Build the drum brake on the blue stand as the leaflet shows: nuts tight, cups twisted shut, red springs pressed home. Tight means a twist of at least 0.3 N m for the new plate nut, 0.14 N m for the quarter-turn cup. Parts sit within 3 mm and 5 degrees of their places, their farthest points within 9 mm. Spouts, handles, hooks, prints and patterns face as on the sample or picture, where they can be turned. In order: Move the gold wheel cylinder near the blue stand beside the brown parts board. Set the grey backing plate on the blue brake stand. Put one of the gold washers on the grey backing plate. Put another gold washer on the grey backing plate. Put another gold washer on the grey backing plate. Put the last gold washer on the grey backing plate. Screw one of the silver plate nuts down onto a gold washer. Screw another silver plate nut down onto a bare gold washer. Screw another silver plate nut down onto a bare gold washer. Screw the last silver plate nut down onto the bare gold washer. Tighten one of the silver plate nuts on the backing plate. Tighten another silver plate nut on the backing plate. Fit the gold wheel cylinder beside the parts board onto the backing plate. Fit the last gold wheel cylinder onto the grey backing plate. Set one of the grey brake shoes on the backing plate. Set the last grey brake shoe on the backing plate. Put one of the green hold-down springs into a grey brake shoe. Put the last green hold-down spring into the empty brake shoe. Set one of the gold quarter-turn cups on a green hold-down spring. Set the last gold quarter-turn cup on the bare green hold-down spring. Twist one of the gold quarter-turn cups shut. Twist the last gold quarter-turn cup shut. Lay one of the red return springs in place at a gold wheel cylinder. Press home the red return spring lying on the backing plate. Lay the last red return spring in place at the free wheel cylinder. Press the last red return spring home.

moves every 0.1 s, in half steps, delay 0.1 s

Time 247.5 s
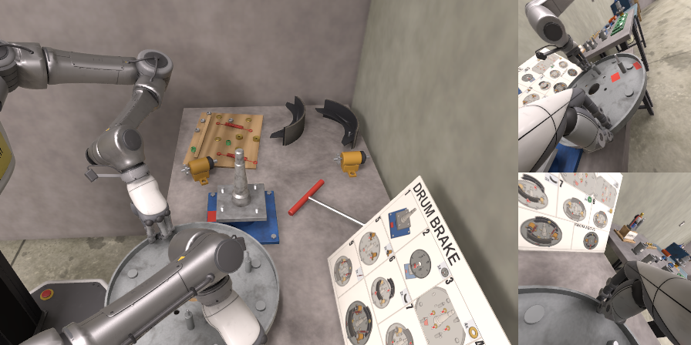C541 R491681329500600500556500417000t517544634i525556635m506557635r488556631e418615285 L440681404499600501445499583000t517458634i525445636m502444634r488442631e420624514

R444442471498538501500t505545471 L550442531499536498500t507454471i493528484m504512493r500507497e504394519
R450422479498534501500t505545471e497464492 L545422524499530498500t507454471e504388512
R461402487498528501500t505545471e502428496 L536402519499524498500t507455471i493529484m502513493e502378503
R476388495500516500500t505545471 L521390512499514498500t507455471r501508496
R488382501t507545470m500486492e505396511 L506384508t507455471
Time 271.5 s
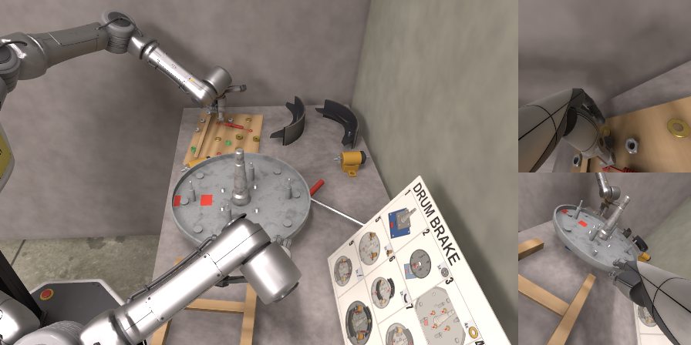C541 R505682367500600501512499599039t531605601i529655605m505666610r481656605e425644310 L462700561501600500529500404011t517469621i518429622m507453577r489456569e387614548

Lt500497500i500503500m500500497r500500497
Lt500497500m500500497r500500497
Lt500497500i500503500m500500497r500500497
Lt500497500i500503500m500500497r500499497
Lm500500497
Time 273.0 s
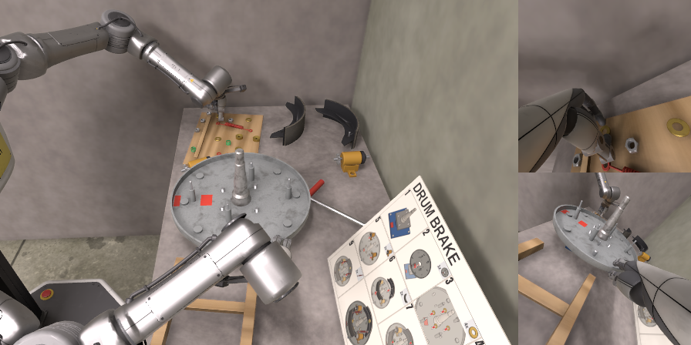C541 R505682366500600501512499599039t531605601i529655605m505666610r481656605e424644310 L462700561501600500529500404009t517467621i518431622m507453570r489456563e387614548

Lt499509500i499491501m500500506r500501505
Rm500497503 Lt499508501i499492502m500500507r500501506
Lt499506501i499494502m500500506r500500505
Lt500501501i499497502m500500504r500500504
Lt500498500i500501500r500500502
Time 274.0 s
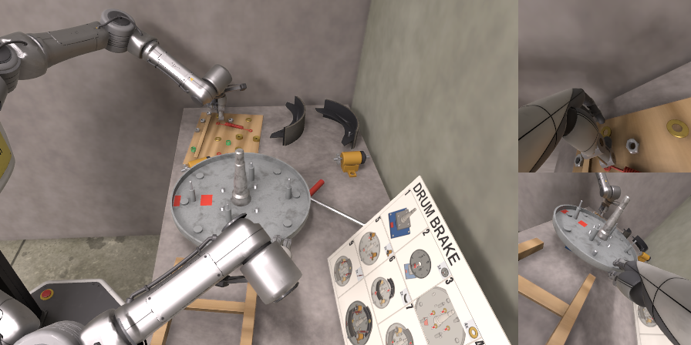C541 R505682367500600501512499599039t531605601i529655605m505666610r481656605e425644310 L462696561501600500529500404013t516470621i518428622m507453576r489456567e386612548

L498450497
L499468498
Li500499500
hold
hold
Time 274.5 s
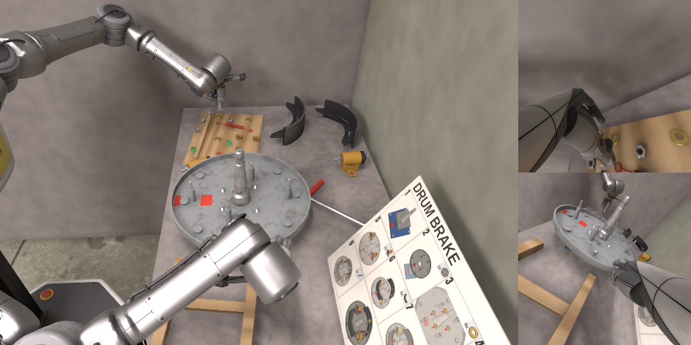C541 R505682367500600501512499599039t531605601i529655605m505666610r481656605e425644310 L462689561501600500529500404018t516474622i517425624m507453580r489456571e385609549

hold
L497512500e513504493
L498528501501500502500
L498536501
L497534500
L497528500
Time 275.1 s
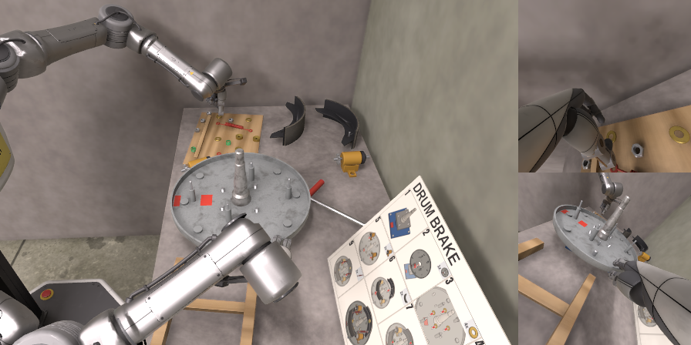C541 R505682367500600501512499599039t531605601i529655605m505666610r481656605e424644310 L462696561500600500529500404018t516474622i517425624m507453580r489456571e387612548

L499524498
L498514497
hold
hold
Lt500498500i500502500
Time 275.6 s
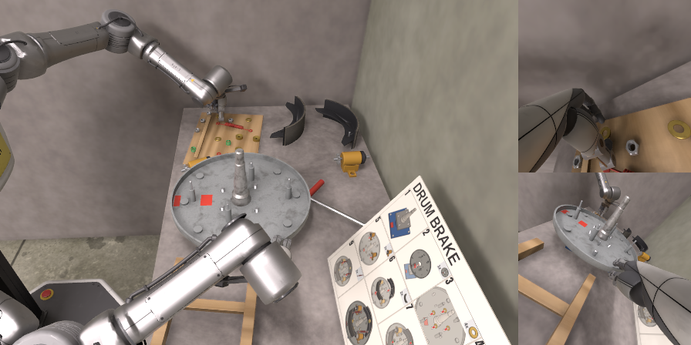C541 R505682366500600501512499599039t531605601i529655605m505666610r481656605e424644310 L462699561500600501529501404018t516473622i517425623m507453580r489456571e387614548

Lt501495500i500505500
hold
Lt501495500i501505500
Lt501495500i501504500
L499500498t501495500i501504501
Lt501495500i500504501
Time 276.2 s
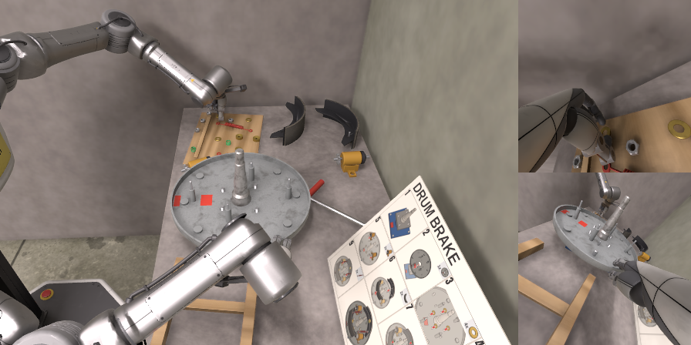C541 R505682366500600501512499599039t531605601i529655605m505666610r481656605e424644310 L462699561500600501529501404008t517466622i518431623m507453580r489456571e387614548

L499500498498500501500t501495500i500504500
Lt500498499i500501499
Lt500495498i500504498m500500497r500500498
Li501505498r500500497
Lt500495498m500500496r500500497
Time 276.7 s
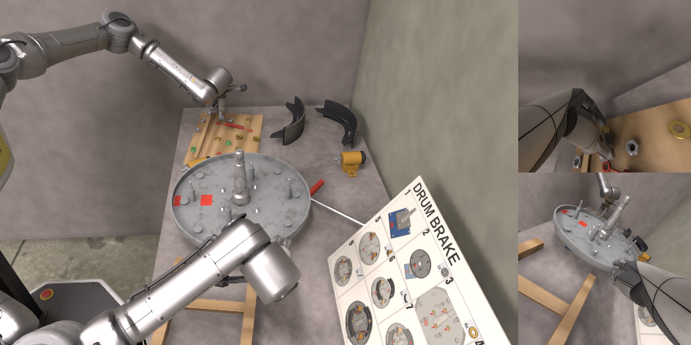C541 R505682367500600501512499599039t531605601i529655605m505666610r481656605e424644310 L462699561500600500529500404006t517465622i518432623m507453578r489456569e388614547

Lt500495498m500500497r500500497
Lt500495498m500500497r500500497
Lt500495498m500500497r500500497
L498498497
L498480494t500495499m500500497r500499497
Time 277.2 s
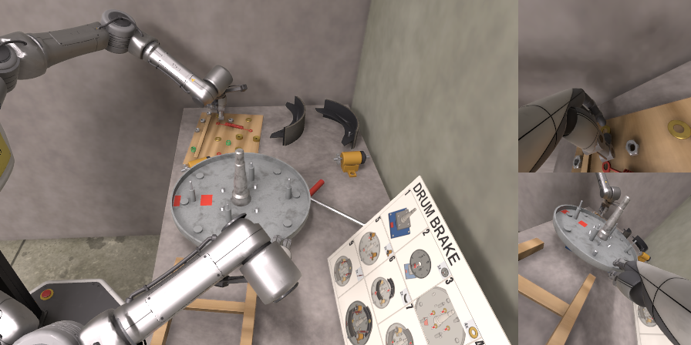C541 R505682366500600501512499599039t531605601i529655605m505666610r481656605e424644310 L462699561499600500529500404006t517465622i519432623m507453573r489456565e388614547

L500462483500504500500
L502448452500516500500t500496499m500499498r500499498
Rm499498504 L508448415500530500500t500497499i500503499m500499500r500499500
L510450389500540500500t500497499m500500501r500500501e508478497
Re505496504 L513456375500544500500t500497499m500500502r500500502e517480490
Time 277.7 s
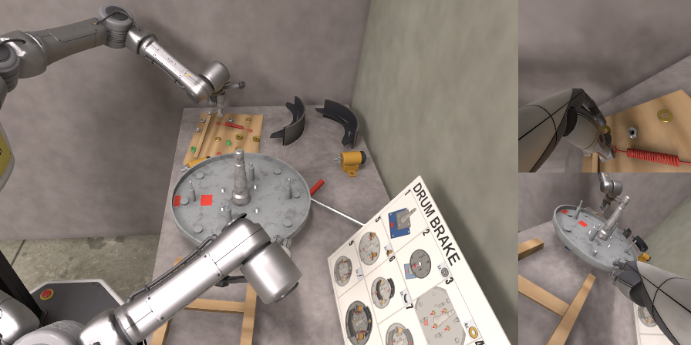C541 R505682366500600501512499599039t531605601i529655605m505666610r481656605e424644310 L464690549500600500515500401006t517465623i518432624m507452571r489455563e387609548

L512456367500546500500t500496499i501504499e522482486
L513456365498548501500t500495498i501505498
L512462367498548501500t500495498m500500499r500500499
L514464366498548501500t500494498i501506498
L513468365498548501500t500494498m500500498r500499498e550498466
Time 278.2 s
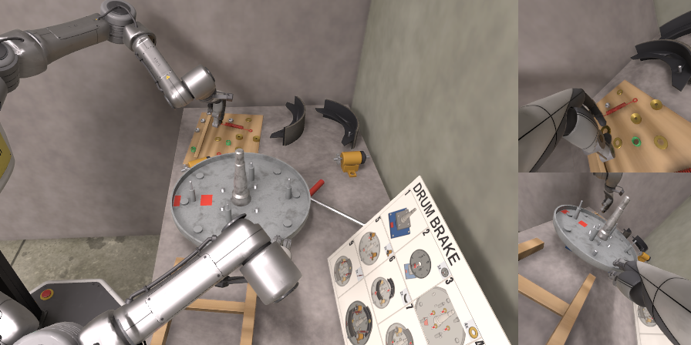C541 R505682366500600501512499599039t531605601i529655605m505666610r481656605e425644309 L467679516500600501474501404006t517465622i518432624m507452572r489455564e394606544

L513470365498548501500t500494498e553496461
L513474365499548498500t500494498e555500457
R497500500 L512476363499548498500t500495499i500505498m500500499e556504452
L513482365498548501500t500495498e557506446
L513486365498548501500t500495499i501505498e556510442
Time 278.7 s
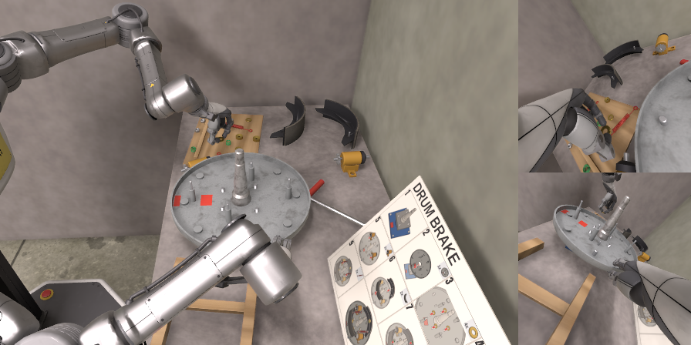C541 R505682366500600501512499599039t531605601i529655605m505666610r481656605e425644309 L471673481500600501436501423006t517465623i518432624m507452570r489454562e407606533

Rm500497503 L513488365497548500500t500494498i501506498e556510437
L511490366497548500500t500494498e550506439
Rm500498502 L511490376499546498500t500494498e545506440
L510494391499540498500t500494498i501506497e541506441
Rm500497503 L507506428497526500500
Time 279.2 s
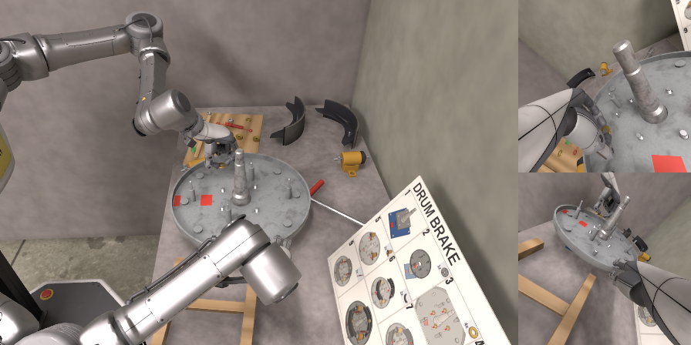C541 R505682366500600501512499599040t531605601i529655605m505666609r481656605e425644309 L475670448500600501410500456006t517464623i518432624m507452570r489454562e420607517

L503520466497512500500
L499520491t500494498
Lt500496498i501504498
Rm500497504 Lt500496499m500500502r500501501
L498498501500500500500t500496499r500501502
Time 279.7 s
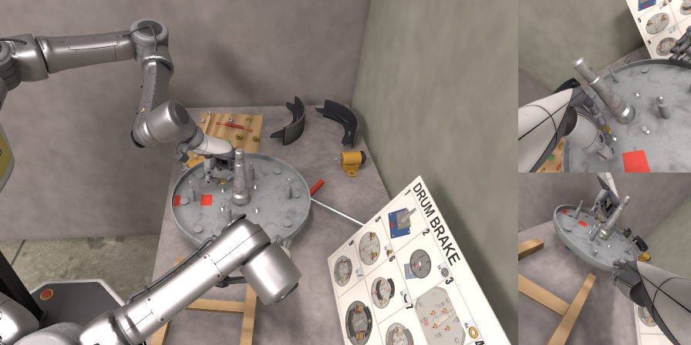C541 R505682366500600501512499599039t531605601i529655605m505666609r481656605e424644309 L476673440500600500407500464006t517465623i518432624m507452570r489454562e421609515

Lt499496499m500500503
Lt499496499i500504499r500500502
Rm500497503
hold
hold
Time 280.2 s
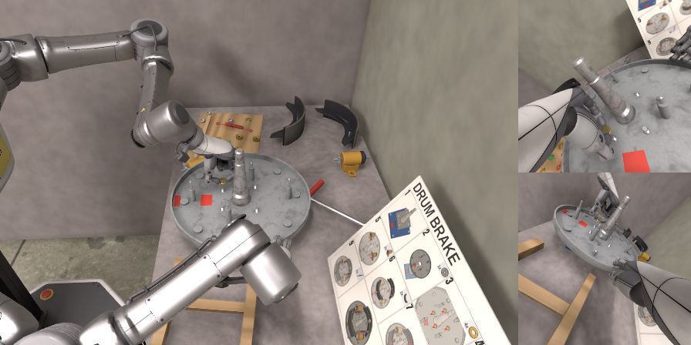C541 R505682366500600501512499599039t531605601i529655605m505666610r481656605e424644309 L476673440500600500407500464006t517465623i518432624m507452573r489455565e421609515

Rm500496504
Lt500496498
L497500502t500496498
Lt500496498
Lt499496499
Lt499496499
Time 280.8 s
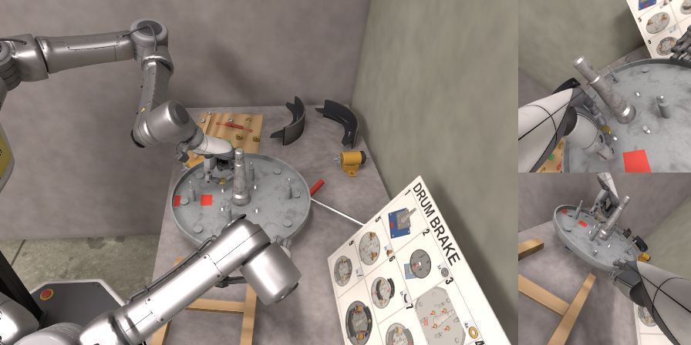C541 R505682366500600501512499599039t531605601i529655605m505666610r481656605e424644309 L476674441500600500407500464006t517465622i518432624m507452573r489455565e421609515

Lt499496499
Rm500496504 L497506500t499496499
L496520501t499496499
Rm500496505 L496530501t499496499
L497530500t499496499
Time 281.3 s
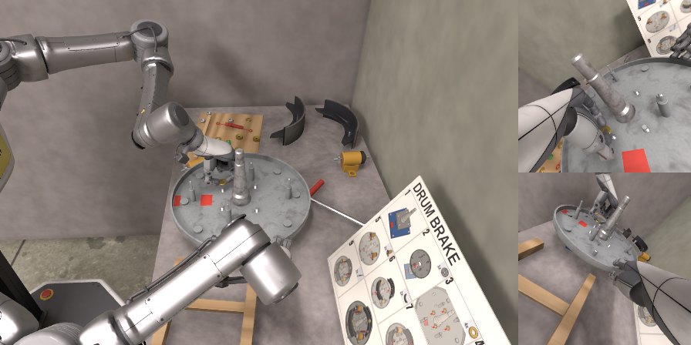C541 R505682366500600501512499599039t531605601i529655605m505666610r481656605e424644309 L475677441500600500407500464006t517465623i518432624m507452573r489455565e421612515

L497524500t499496499
L497520500t499496499
L498516501t499498499i500502499
Lt500501500i500499500
hold
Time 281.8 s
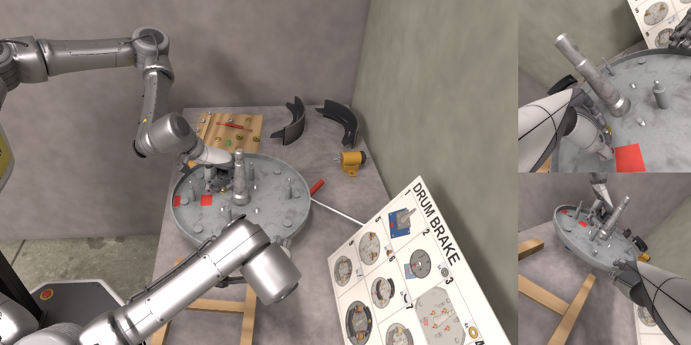C541 R505682366500600501512499599039t531605601i529655605m505666610r481656605e424644309 L475682441500600500407500464006t517465623i518433624m507452573r489455565e421615515

Lt500501500i500498500
Lt500502500
Li500498500
Lt499504500i499496500
Li499495500
hold
Rm500496504 Li500497501
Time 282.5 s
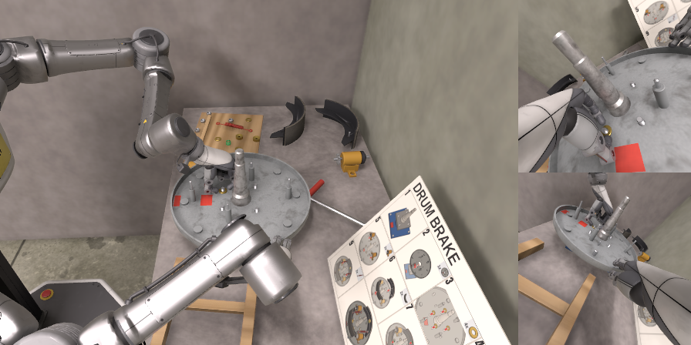C541 R505682366500600501512499599039t531605601i529655605m505666610r481656605e424644309 L475682441500600500407500464014t516470623i517426624m507452573r489455565e421615515

hold
Li500499501
Rm500497504
Li499500500
hold
Rm500497503
Rm500496504
Rm500497503 L497490502t499505500i499496500m500501503r500501503
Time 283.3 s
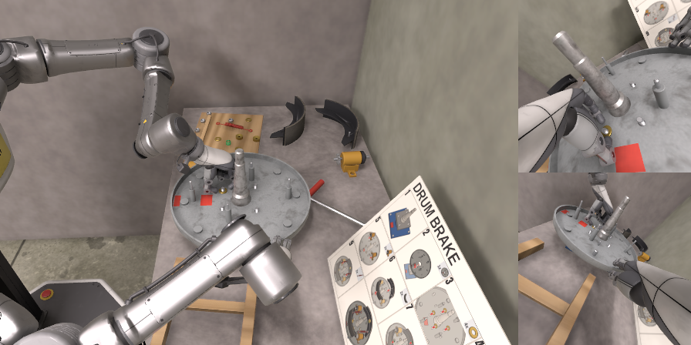C541 R505682366500600501512499599039t531605601i529655605m505666610r481656605e424644309 L475682441500600500407500464015t516470623i517426624m507452573r489455565e421615515

L497474507m500501505r500501504
L496466532t500503500i500498500m500500505r500501504e486474528
L492472567i500501499m500500504r500501503e467470554
Rm500496504 L490482601500498500500t500500499e448470575
L489490621500496500500i500502500
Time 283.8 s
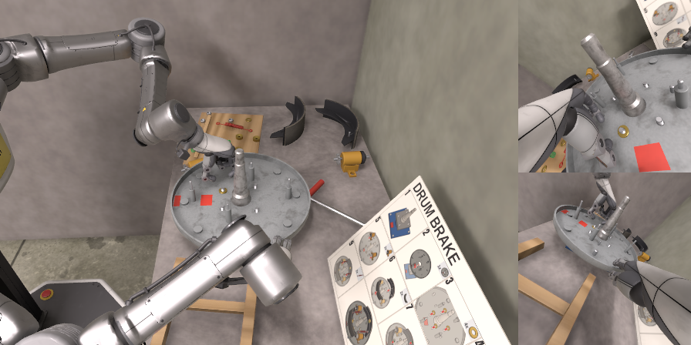C541 R505682366500600501512499599039t531605601i529655605m505666610r481656605e424644309 L474676453500600500407500464019t516474623i517424623m507453580r489457570e414609525

L488492630500496500500r500500501
L489494631500496500500
L494494631e420470570
L498498630500496500500
L504502631
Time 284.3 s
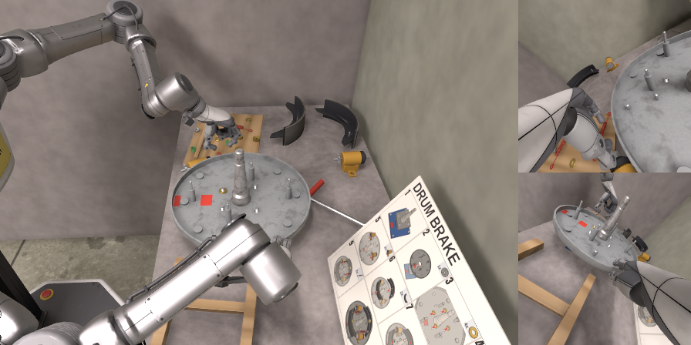C541 R505682366500600501512499599039t531605601i529655605m505665610r481656605e424644309 L472676490500600500408500460019t516474622i517425624m507453580r489457571e393602545

Rm500497504 L510506629500496500500
L518510627500496500500
L524514626500496500500e462486520
L531516624502496499500
L535518623502496499500
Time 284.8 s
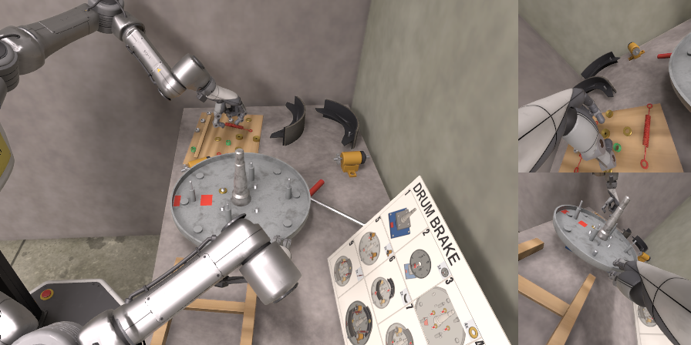C541 R505682366500600501512499599039t531605601i529655605m505666610r481656605e424644309 L478679520499600499409499458019t516474622i517425624m507453580r489457571e380599552

L539522622502496499500
Rm500497503 L543522620
L541522611502496499500
L536520600e527516486
L526524573
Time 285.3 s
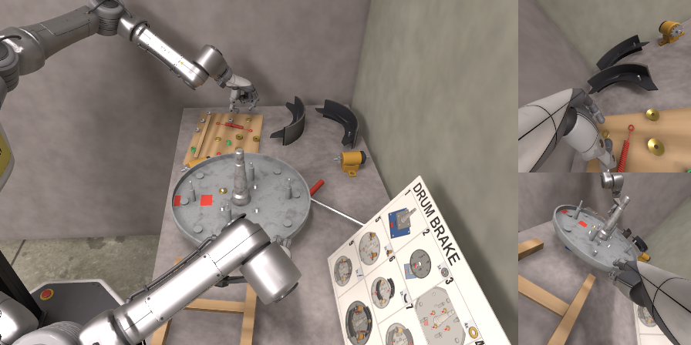C541 R505682367500600501512499599039t531605601i529655605m505665610r481656605e424644309 L487685550499600499410499456019t516474622i517425624m507453580r489457571e381602551

L517526540
L507522513
L500512500
L498502497
hold
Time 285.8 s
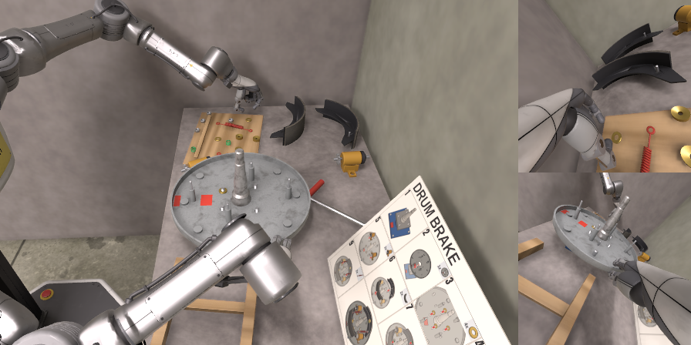C541 R505682367500600501512499599039t531605601i529655605m505665610r481656605e424644309 L490690556500600500411500455019t516474622i517425624m507453580r489457571e383605550

hold
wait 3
L499496496
L498496494
Rm500498503
hold
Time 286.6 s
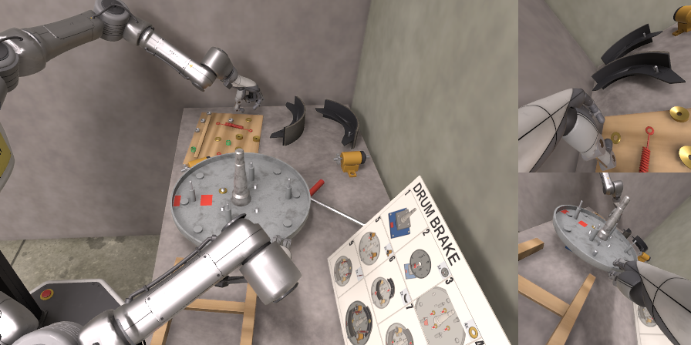C541 R505682366500600501512499599039t531605601i529655605m505666610r481656605e424644309 L490690555500600500410500455019t516474622i517425624m507453580r489457571e384605550

hold
Rm500499501 L499512498499498498500
L500528497
L501536494
Rm500498502 L501532494
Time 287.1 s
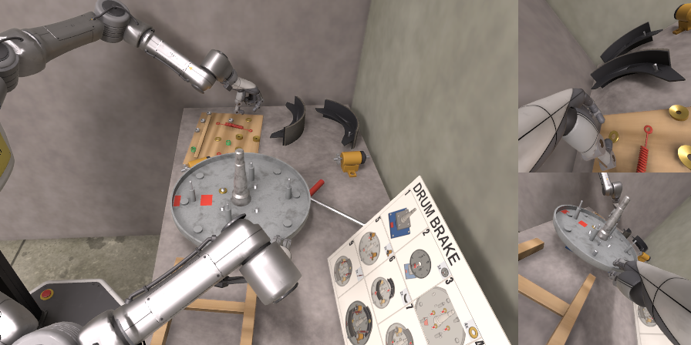C541 R505682366500600501512499599040t531605601i529655605m505666609r481656605e424644309 L490694555500600499411500455019t516474622i517425624m507453580r489457571e384608550

L498528497
Rm499497503 L496524498
L496514498
Rm500497503
hold
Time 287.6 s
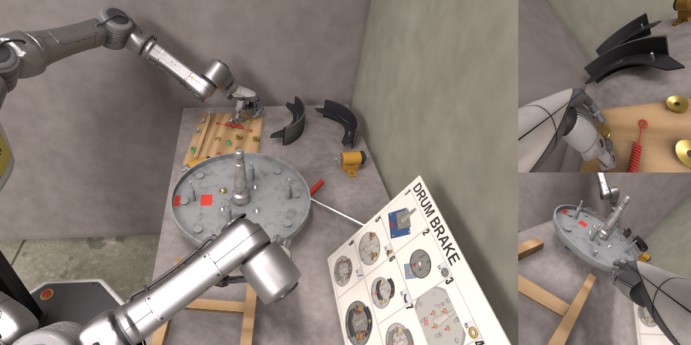C541 R505682367500600501512499599039t531605601i529655605m505666610r481656605e424644309 L490699555501600500411500455018t516474622i517425623m507453580r489457571e385612549

Lt500499500i500501500
Lt501496500i501505500
hold
Lt501496500
Lt501496501i500504501
L498500497t501496501i500504501
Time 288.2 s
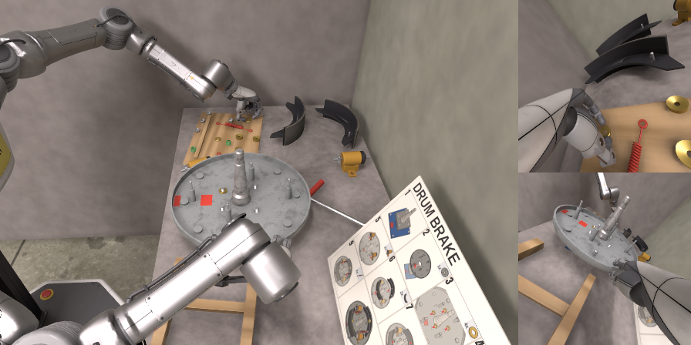C541 R505682367500600501512499599039t531605601i529655605m505666610r481656605e424644309 L490699555501600500411500455010t517468622i518431623m507453580r489457571e385612549

Lt501495500i500504500
Lt501494500i501505500
Lt501494500
Rm500497504 Lt500498499i500502499
Lt500495498i500505498m500500497r500500497
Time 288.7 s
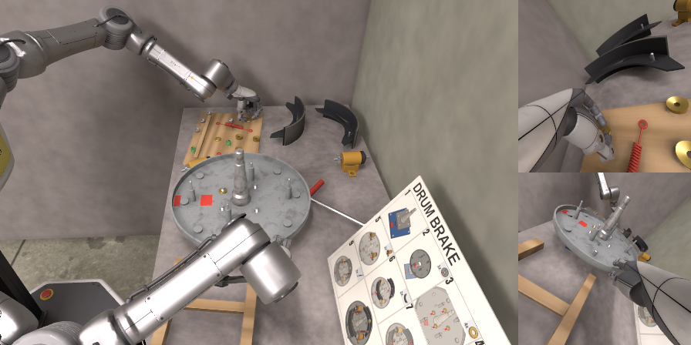C541 R505682366500600501512499599039t531605601i529655605m505666610r481656605e424644309 L490699555501600500411500454006t517465623i518433624m507453580r489457571e385612549

hold
Lt501494498m500500496r500500497
Lm500500497r500500497
Li501506498m500500497r500500497
Lm500500497r500500497
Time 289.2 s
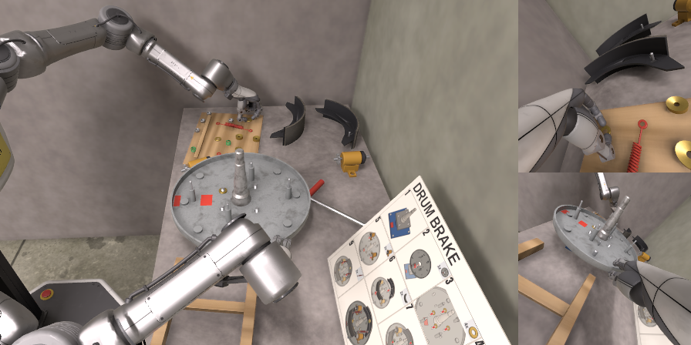C541 R505682366500600501512499599039t531605601i529655605m505666610r481656605e424644309 L490699555501600500411500455006t517465623i518433624m507453575r489457566e385612549

Lm500500497r500499497
L498498497
L498480494m500499497r500499498
L498460484500504500500
Rm499497503 L500442453500510500500t501496499i501504499m500499499r500499499
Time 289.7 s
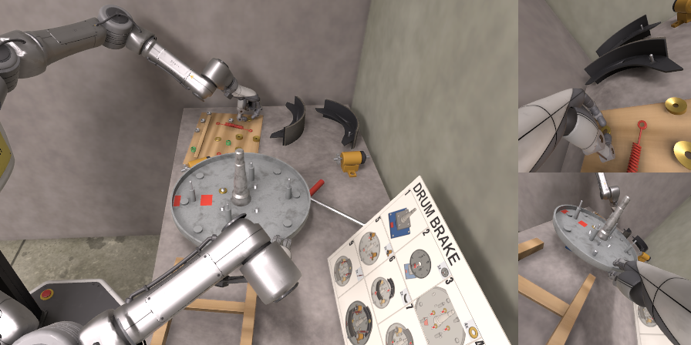C541 R505682367500600501512499599039t531605601i529655605m505666610r481656605e424644309 L490696554501600500410500455006t517465623i518433624m507452570r489455563e384610550

L502440417500518500500m500500502r500499501e509464499
Rm499497503 L506438389500524500500r500500502
L507442376501526502500m500501502
L506442372501528502500i500504498
L506444369498528501500t500495498i500505498
